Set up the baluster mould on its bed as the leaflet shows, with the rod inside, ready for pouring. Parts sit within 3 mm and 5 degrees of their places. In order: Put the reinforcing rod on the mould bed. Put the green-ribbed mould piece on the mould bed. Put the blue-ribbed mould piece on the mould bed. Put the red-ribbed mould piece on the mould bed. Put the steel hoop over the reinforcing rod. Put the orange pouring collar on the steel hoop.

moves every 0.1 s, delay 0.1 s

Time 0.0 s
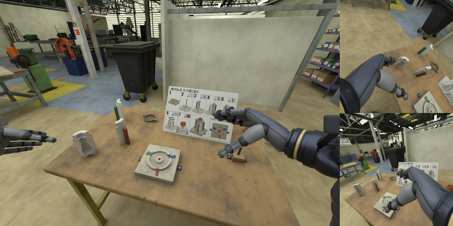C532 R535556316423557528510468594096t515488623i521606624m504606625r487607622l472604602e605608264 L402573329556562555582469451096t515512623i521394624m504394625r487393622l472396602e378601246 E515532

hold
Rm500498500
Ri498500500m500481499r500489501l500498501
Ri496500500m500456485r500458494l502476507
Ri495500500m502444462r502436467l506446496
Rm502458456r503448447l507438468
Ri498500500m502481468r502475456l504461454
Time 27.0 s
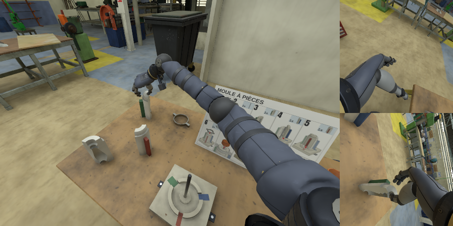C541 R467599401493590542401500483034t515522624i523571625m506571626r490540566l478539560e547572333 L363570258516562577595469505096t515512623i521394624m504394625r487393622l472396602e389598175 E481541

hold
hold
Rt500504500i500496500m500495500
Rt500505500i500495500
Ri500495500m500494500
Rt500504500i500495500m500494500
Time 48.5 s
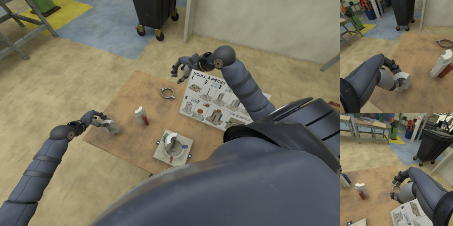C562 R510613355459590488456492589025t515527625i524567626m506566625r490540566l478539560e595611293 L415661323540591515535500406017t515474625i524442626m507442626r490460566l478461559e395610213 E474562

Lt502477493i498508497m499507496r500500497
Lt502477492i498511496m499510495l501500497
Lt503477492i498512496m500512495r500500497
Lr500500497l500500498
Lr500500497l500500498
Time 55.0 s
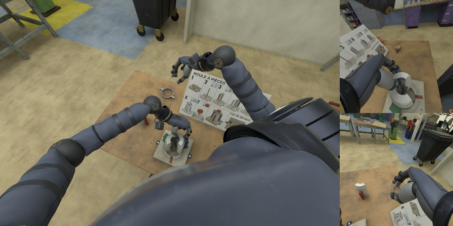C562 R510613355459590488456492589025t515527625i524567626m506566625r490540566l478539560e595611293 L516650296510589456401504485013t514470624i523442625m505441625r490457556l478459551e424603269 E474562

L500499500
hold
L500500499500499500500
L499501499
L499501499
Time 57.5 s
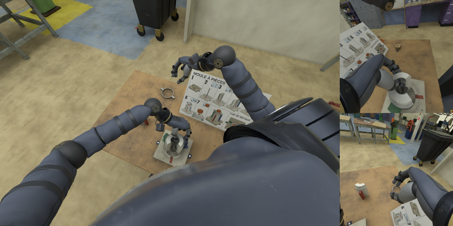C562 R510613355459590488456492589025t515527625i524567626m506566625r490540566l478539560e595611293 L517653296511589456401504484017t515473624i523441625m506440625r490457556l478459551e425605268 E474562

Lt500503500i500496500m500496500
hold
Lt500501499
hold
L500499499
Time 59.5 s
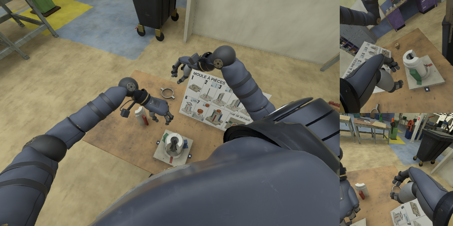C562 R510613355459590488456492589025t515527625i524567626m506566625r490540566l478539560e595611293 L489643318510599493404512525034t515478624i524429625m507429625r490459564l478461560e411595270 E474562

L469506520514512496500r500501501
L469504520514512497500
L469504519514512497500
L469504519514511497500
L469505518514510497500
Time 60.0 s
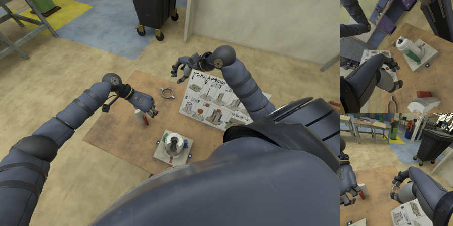C562 R510613355459590488456492589025t515527625i524567626m506566625r490540566l478539560e595611293 L472646329518597516413509549034t515478624i524429625m507429625r490460566l478461560e407593268 E474562

L473505516513510497500
L477506513512509498500
L483507510509506499500
L489508507506503499500
L495506503
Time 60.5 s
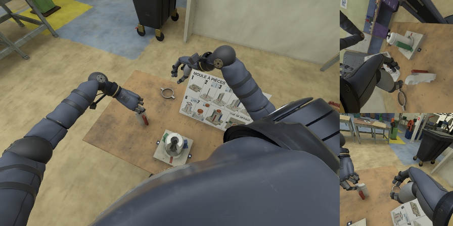C562 R510613355459590488456492589025t515527625i524567626m506566625r490540566l478539560e595611293 L460649337526591532422501562034t515478624i524429625m507429625r490460566l478461560e406593267 E474562

L498502501501501500500
L500500500
hold
hold
hold
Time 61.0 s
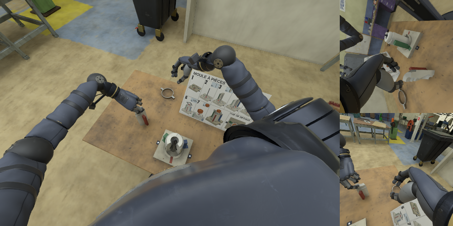C562 R510613355459590488456492589025t515527625i524567626m506566625r490540566l478539560e595611293 L459650338527590533423500563034t515478624i524429625m507429625r490460566l478461560e406594267 E474562

hold
L500508500
L500516500499500500500e505502502
L500519500e506502502
L500517500
L500516499
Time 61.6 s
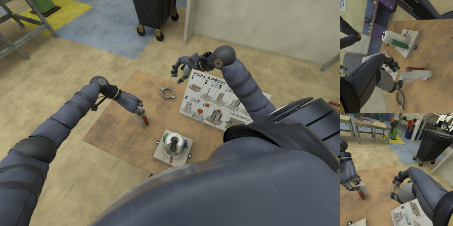C562 R510613355459590488456492589025t515527625i524567626m506566625r490540566l478539560e595611293 L459656338527591532423500563034t515478624i524429625m507429625r490460566l478461560e409595268 E474562

L500514499
L500508500
hold
hold
Lt500497500i500504500m500504500
Lt500496500i500505500m500505500
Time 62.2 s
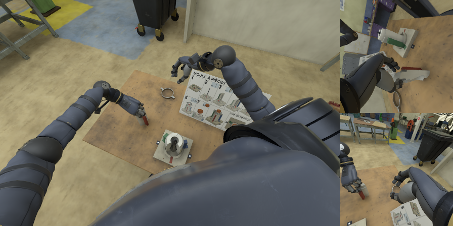C562 R510613355459590488456492589025t515527625i524567626m506566625r490540566l478539560e595611293 L459661338527591533423500563034t515478624i524429625m507429625r490460566l478461560e411596268 E474562

Li500505500
Lt500497500i500505500m500505500
Lt500497500i500505500m500505500
Li500505500m500505500
Lt500497500i500505500m500505500
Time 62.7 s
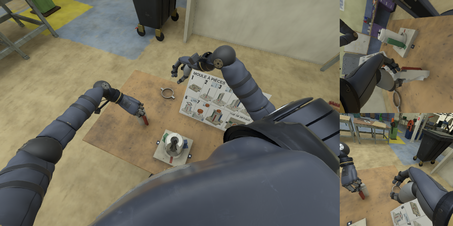C562 R510613355459590488456492589025t515527625i524567626m506566625r490540566l478539560e595611293 L459661338527591533423500563020t515472624i524437625m507437625r490460566l478461560e411596268 E474562

Lt500497500i500505500m500505500
Lt500501500i500505500m500505500
Lt500496499i499502499m499502499
L500500500t501486496i499505497m499505497r500499498l501500498
Lt502477493i498508497m499507496r500500497
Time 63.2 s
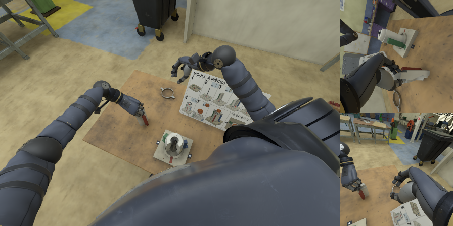C562 R510613355459590488456492589025t515527625i524567626m506566625r490540566l478539560e595611293 L459661338527591533423500563016t515472624i524441626m506441625r490460566l478461560e410596268 E474562

Lt502477492i498511496m500509495l501500497
Lt502478493i498513496m500510496r500500497
Lr500500497l501500497
Li498513495r500500497
Lm499510495r500500497l500500498
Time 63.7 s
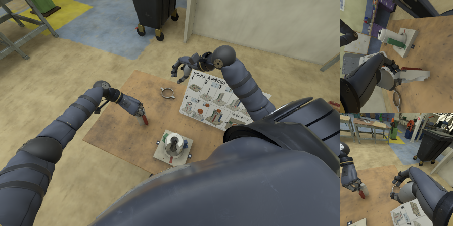C562 R510613355459590488456492589025t515527625i524567626m506566625r490540566l478539560e595611293 L459661338527591532423500563014t515470624i524441626m507442625r490460561l479461555e410596268 E474562

L500500500r500499497l500500498
L500496500
L501490499500501500500i498511496r500499498l500499498
L503482494500504500500
L505477488500507500500
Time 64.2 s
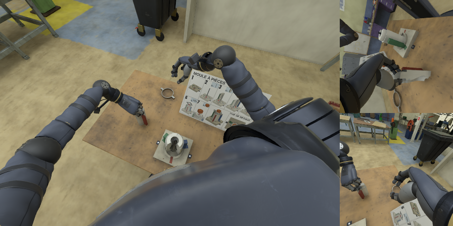C562 R510613355459590488456492589025t515527625i524567626m506566625r490540566l478539560e595611293 L459659337527591532423500564013t515470624i524442625m507442625r491459558l479460553e409595267 E474562

L509475478500511500500r499499499l500499499
L512477469500514500500
L514481460499516499500e486497490
L515485455499517499500r500498499l500499499e487498489
L515487453499517499500e489501488
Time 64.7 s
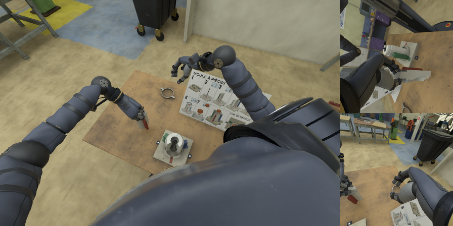C562 R510613355459590488456492589025t515527625i524567626m506566625r490540566l478539560e595611293 L465647321534591524441501581013t515470624i524441625m507442625r490458556l478459551e401594262 E474562

L514490452499517500500e491502489
L514491452499518500500e493502491
L516492452499518499500e496503493
L518495454498517499500e500504496
L520496457498518500500
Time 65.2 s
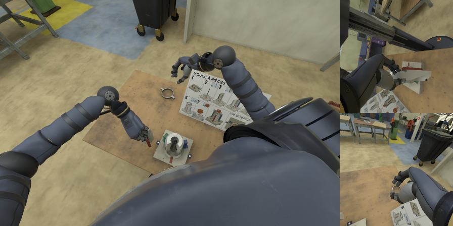C562 R510613355459590488456492589025t515527625i524567626m506566625r490540566l478539560e595611293 L474642295541591511471502596013t515470624i524441625m507442625r490457556l478458551e398595258 E474562

L525498462499518500500
L529500469499518500500
L534502479499517500500
L537504488499516500500
L536506498499514500500
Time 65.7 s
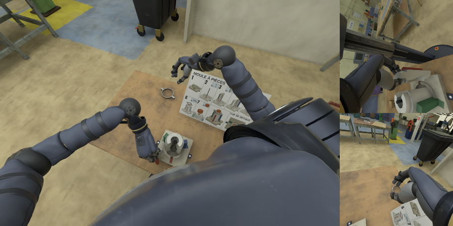C562 R510613355459590488456492589025t515527625i524567626m506566625r490540566l478539560e595611293 L490643278542591496504503600013t515470624i524441625m507442625r490457556l478458551e411600265 E474562

L532507506499511500500
L523507510499508500500
L515506511500506500500
L508504510500504500500
L504502507
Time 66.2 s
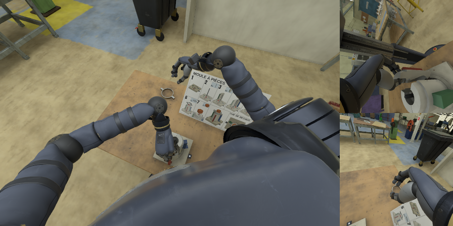C562 R510613355459590488456492589025t515527625i524567626m506566625r490540566l478539560e595611293 L503647281540591487521505598013t515469624i524441625m507442625r490457556l478458551e426600273 E474562

L502501503
hold
hold
hold
hold
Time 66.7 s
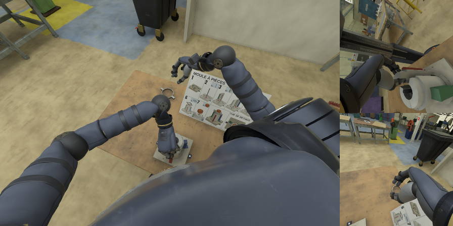C562 R510613355459590488456492589025t515527625i524567626m506566625r490540566l478539560e595611293 L504648282540591487522505597013t515470624i524441625m507442625r490457556l478458551e427600274 E474562

L500500502501501499500
L500501504501502498500
L500503506500503497500
L501503507500503497500
L501502506
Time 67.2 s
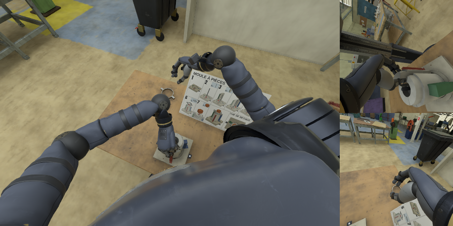C562 R510613355459590488456492589025t515527625i524567626m506566625r490540566l478539560e595611293 L504649285543589486526503597013t515470624i524441625m507442625r490457556l478458551e428600274 E474562

L500501504501501499500
hold
hold
hold
hold
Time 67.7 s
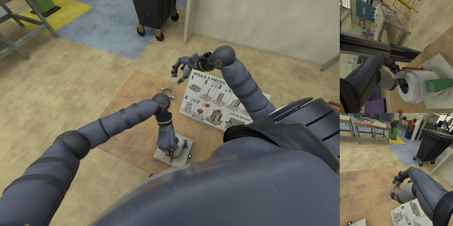C562 R510613355459590488456492589025t515527625i524567626m506566625r490540566l478539560e595611293 L504650286543589486526502596013t515470624i524441625m507442625r490457556l478458551e429600274 E474562

hold
hold
L500500500
L500501500499501500500
hold
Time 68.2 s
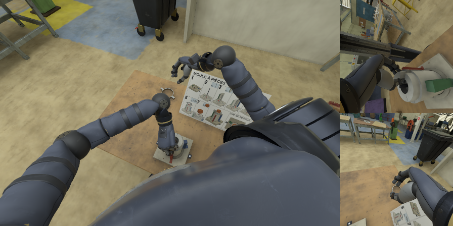C562 R510613355459590488456492589025t515527625i524567626m506566625r490540566l478539560e595611293 L504650286543589485527503596013t515469624i524441625m507442625r490457556l478458551e429600275 E474562

L500501500
L500502500
L500503500
L500503499
L499504498
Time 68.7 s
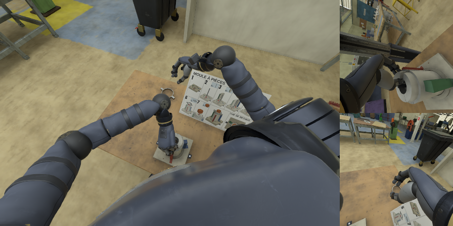C562 R510613355459590488456492589025t515527625i524567626m506566625r490540566l478539560e595611293 L505652286543589485527503596013t515469624i524441625m507442625r490457556l478458551e430600274 E474562

L499504499
L500505500
L501504501
L500503501
hold
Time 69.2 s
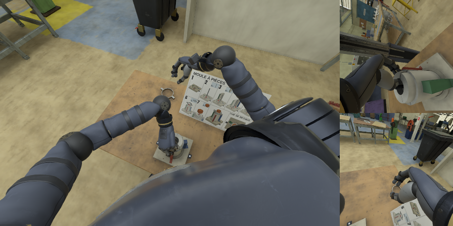C562 R510613355459590488456492589025t515527625i524567626m506566625r490540566l478539560e595611293 L505654286543589485527503596013t515470624i524441625m507442625r490457556l478458551e430601274 E474562

L500499499
hold
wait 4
L499500499t501487496i499507498m499506498
L499500498t500498500i500501500m500501500
Lt500501500i500499500m500499500
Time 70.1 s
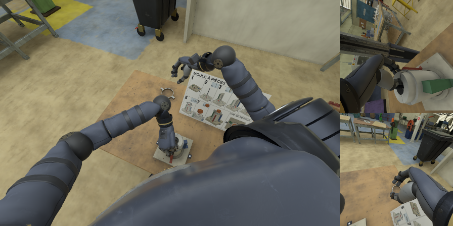C562 R510613355459590488456492589025t515527625i524567626m506566625r490540566l478539560e595611293 L504654286543589485527503596014t515470624i524441626m506441625r490457556l478458551e430601274 E474562

Lt500502500i500497500m500498500
Lt500503500i500496500m500496500
Lt500503500i500496500m500496500
hold
Lt500501499
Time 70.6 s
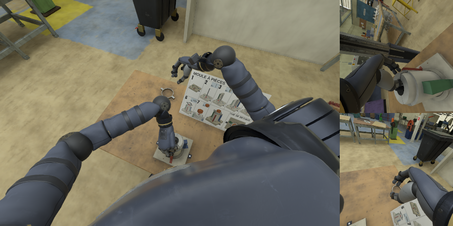C562 R510613355459590488456492589025t515527625i524567626m506566625r490540566l478539560e595611293 L504654285543589485527503596023t515475625i524437626m507437625r490457556l478458551e430601274 E474562

hold
hold
R493497504500504500500t500497500i500503500m500504500 L500492500
R485494509499508500500t500488500i500511500m500512500 L500483500
R477489513499511500500t500480500i500519500m500520500 L499477500t501499500e493488508
R473485516499514500500t500475500i500525500m500524500 L498475500500499500500t500498500i500498500m500498500r500501501l500501501e491482512
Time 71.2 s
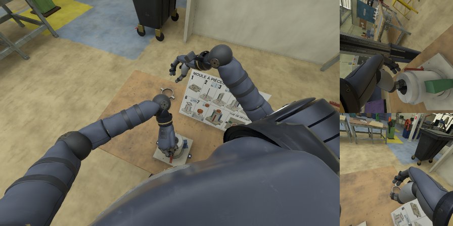C562 R506611357458590491463492593038t515520625i524573626m506574625r490540566l478539560e588613299 L504649285543589485527503596025t515476624i524436626m507436625r490457556l478458551e428598276 E474562

R473488517499516500500t501474499i500526499m500526500 L496474504503497502500t500497501r500501502e490481510
R475495518499517500500t501480498i499517499m500520499 L494475509506495504500m500498500r500502506l501502505e490484507
R480505519499518500500m500511499 L490484513509492507500r500501504l501501504e488486505
R486514520499518500500t500496499i500504499 L487495517511490508500r500502507l501501506
R490523520499518500500 L485501519512489508500r500501505
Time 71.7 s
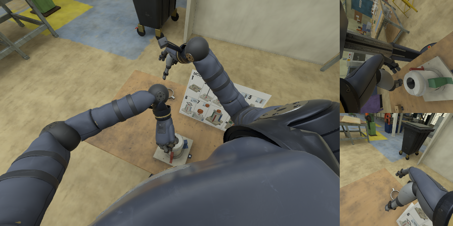C562 R493609368457590502494495600096t515490624i523602625m507604625r490540566l478539560e569616307 L501638290536593499518494598024t515473625i524434626m507434625r490459561l478460555e422590279 E474562

R494532520499517500500 L484502520512489508500l500501504
R498540521499517500500 L483503521512488508500r500500502l500500502
R501544520499517500500 L482503522513488507500
R503546519500516501500 L481503522514489507500
R505547518500514501500 L480502522514489507500
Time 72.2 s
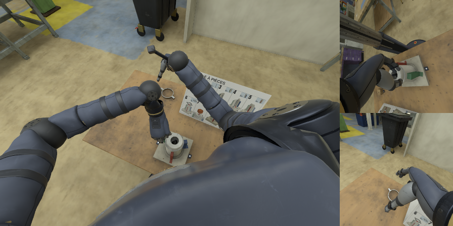C562 R491629380459590514526497596096t515489623i524605624m507605625r490540566l478539560e560621300 L491640303520594528499472596024t515473625i524434626m507434625r490460566l478461560e415585279 E474562

R506548516499513500500e491506490 L479502522514489506500
R507548515499513500500e490504493 L479502522514490506500e488499494
R508549515500513500500e488504493 L478501522514490506500
R507548514500513501500e485503495 L478500522514489505500
R507548513500512501500e485501499 L477499522515489505500
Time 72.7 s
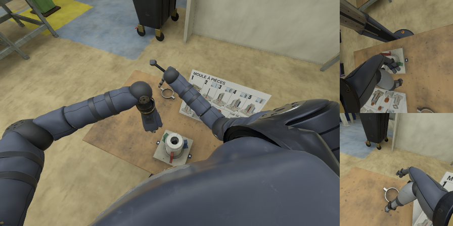C562 R495656389463590523549498587096t515489623i524605624m507605625r490540566l478539560e554624296 L478640317501584554485447583024t515473625i524434626m507434625r490460566l478461560e408583276 E474562

R507547512500512500500e490497507 L476499522515490505500
R505542510499511500500e492495512 L475498522516491504500
R505535508500509501500e493494513 L476497522516491504500
R503527505500507501500e492495509 L476495521516491504500
R502519503500505500500 L475495521516492503500
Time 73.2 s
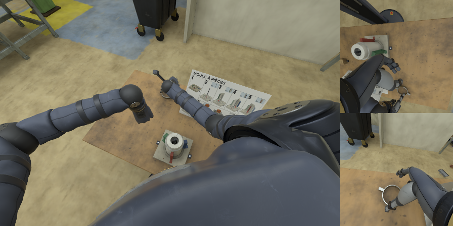C562 R498679395467590529565500576096t515489623i524605624m507605625r490540566l478539560e549622301 L464638330482564574476424560024t515473625i524434626m507434625r490460566l478461560e402582272 E474562

R500509500 L474494520517492503500
L474493519517492503500
L475492519517493502500
R501500500 L474491519518494502500
L474490518518495503500
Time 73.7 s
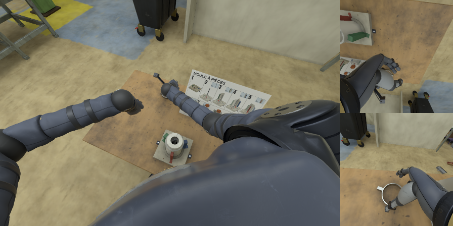C562 R499682396468590530568500574096t515489623i524605624m507605625r490540566l478539560e547621301 L449633342468537587474408529024t515473625i524434626m507434625r490460566l478461560e396582267 E474562

L474490518517496503500
L474490517516497502500
L476490516514497501500
L480491514510498501500
L485494512506499501500
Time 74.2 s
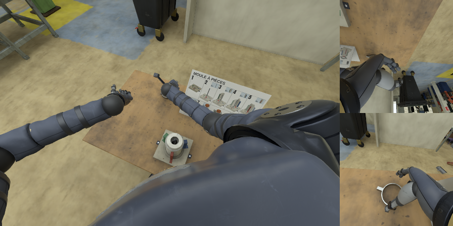C562 R499683396468590530568500574096t515489623i524605624m507605625r490540566l478539560e547621301 L435627352461509591476403499024t515473625i524434626m507434625r490460566l478461560e391583261 E474562

L492497507
L498499502501500500500
hold
hold
hold
hold
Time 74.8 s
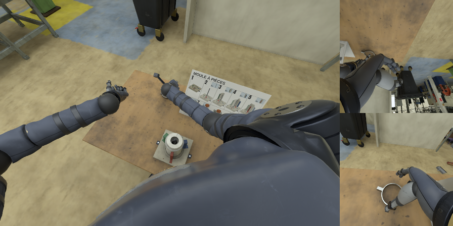C562 R499683396468590530568500574096t515489623i524605624m507605625r490540566l478539560e547621301 L432625354460505592477403495024t515473625i524434626m507434625r490460566l478461560e391582261 E474562

hold
R500509500
R500519500499501500500
R500523500
R500522500500500500500
R500520499
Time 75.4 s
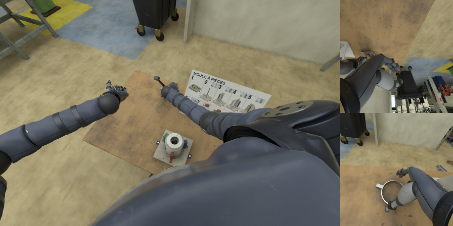C562 R499692396468590529568500573096t515489623i524605624m507605625r490540566l478539560e543620303 L432625354460505592477403495024t515473625i524434626m507434625r490460566l478461560e391582260 E474562

R499517500
R500510500
hold
hold
Rt500503501i500493501m499494501
Rt500504501i500492501
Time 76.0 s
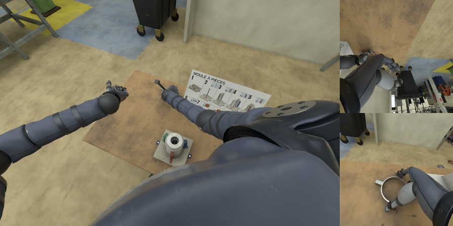C562 R499696396468590530568500573096t515489623i524605624m507605625r490540566l478539560e540620304 L432625354460505592477403495024t515473625i524434626m507434625r490460566l478461560e391582261 E474562

Rt500504501i500493501
R500501499t500505500i500495500m499494500
Rt500501500i500495500
Rt500499500m499495500
Ri500501500m500494500
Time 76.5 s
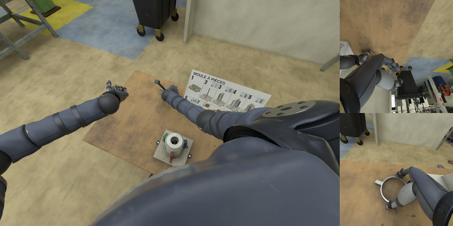C562 R499696396468590530568500573088t515493624i524594625m507599625r490540566l478539560e540620304 L432625354460505592477403495024t515473625i524434626m507434625r490460566l478461560e391582261 E474562

hold
Rm500494501
Rm499494501
hold
Rm499499500
Rt500509502i499496501m499496500r500500499l501500499
Rt500517503i499492501m499492500r500500497l501500497
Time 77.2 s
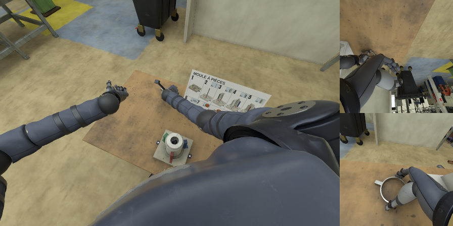C562 R499696396468590530568500573088t515492624i524596625m507594625r490540566l478539560e540620304 L432625354460505592477403495024t515473625i524434626m507434625r490460566l478461560e391582261 E474562

Rt500522503i499489501m499489500
Rm499488500r500500497
Rr500500497l500500498
Rl501500498
Rr500500497l501501498
R500500500r500500497l500501498 L499500499
R499492500499499500500 L495498492499502502500
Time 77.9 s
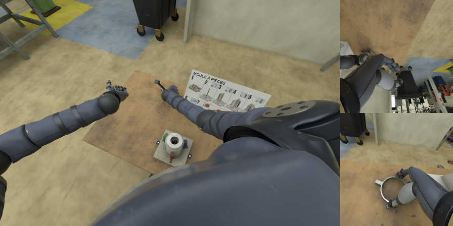C562 R499696396468590530568500573083t515496625i523594626m507594625r490540560l479540555e540620304 L432625354460505592477403495024t515473625i524434626m507434625r490460566l478461560e391582260 E474562

R499483500500497500500r500501497l500500498 L489495484498504505500
R498475498501493501500 L483492476497506508500
R497472494500488501500l500501498 L479491470496508510500
R495471491500484500500e532502497 L478490466496509512500
R493473489500482500500r499501499 L477490466496510512500
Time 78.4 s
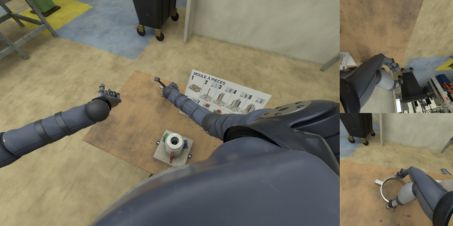C562 R497685394464590525558500582083t515496625i523593626m506593625r491541557l479541552e552622301 L424622343469506595490401503024t515473625i524434626m507434625r490460566l478461560e380575249 E474562

R492476487500481501500 L476490467497510513500
R490477485500481501500 L476490468497509513500
R490478484500481500500r500502499l500501499 L478491469498508512500
R491479483500481500500 L481492472499508510500
R492480484500482501500 L484493476499507509500
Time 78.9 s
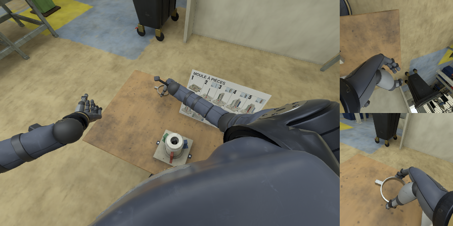C562 R492673385458590511525500597083t515496625i523593626m506593625r490542556l478542551e567620301 L413617325485506599514401508024t515473625i524434626m507434625r490460566l478461560e370565229 E474562

R492481484500482501500 L486493480499505508500
R492482483500481500500 L489495485499503505500
R492482483500481500500e522485513 L493497490500503503500
R493483483500482501500e521483514 L496499495
R494484482500482501500
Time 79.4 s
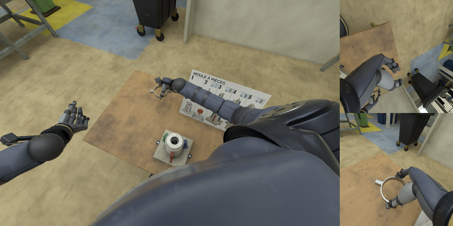C562 R488663375457590496490500600083t515496625i523593626m506593625r490543556l478542551e578613307 L407614316493506600525403507024t515473625i524434626m507434625r490460566l478461560e368562218 E474562

R494484482500481500500
R495484482500481500500
R496485481500482500500
R496485481500482501500 L500499499
R496486481499481501500
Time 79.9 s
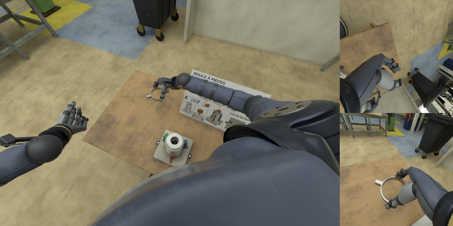C562 R485655364461590482456499590083t515496625i523593626m506593625r490543556l478542551e586604313 L407614316493505600525403507024t515473625i524434626m507434625r490460566l478461560e368562218 E474562

R497486481499481500500
R498487481500482500500t500518502i500490500m501489499 L500500500
R499487480500482500500
R500488480500481500500
R501488480500481500500
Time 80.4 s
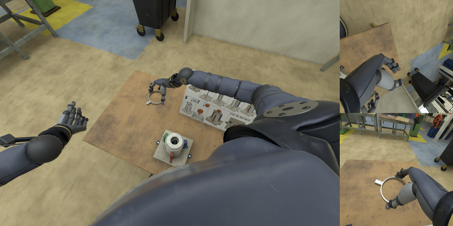C562 R484648353469590469428500569083t514495625i524593625m507593625r490543556l478542551e589596318 L407614316493505600525403507024t515473625i524434626m507434625r490460566l478461560e368562218 E474562

R501488480500482500500
R501489479500482500500
R502490479500481500500
R503490479500481500500
R503490480499482500500
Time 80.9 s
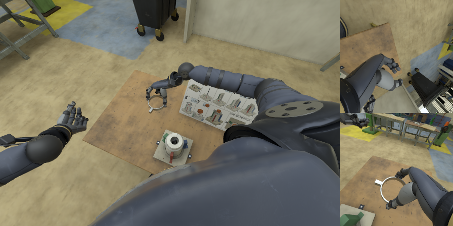C562 R485643341482590460408499539083t514495625i524593625m507593625r490543556l478542551e589593321 L407614316493505600525403507024t515473625i524434626m507434625r490460566l478461560e368562218 E474562

R504491479499482500500
R505492479500481500500
R506492479500481500500
R506492478500482500500
R507493478500482500500t502519503i498491501
